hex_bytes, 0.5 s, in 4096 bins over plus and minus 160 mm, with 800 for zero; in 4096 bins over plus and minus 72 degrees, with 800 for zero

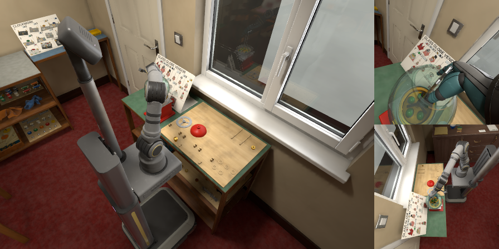R -197 819 1137, -26 95 18, 45 -4 89, 48, tips 14 -1 106, 13 84 105, 5 37 62. Base. Camera 1920, 0 74 68, 100 0 0

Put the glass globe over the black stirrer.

7C080988D800800800000800800800800800800800800800800800800
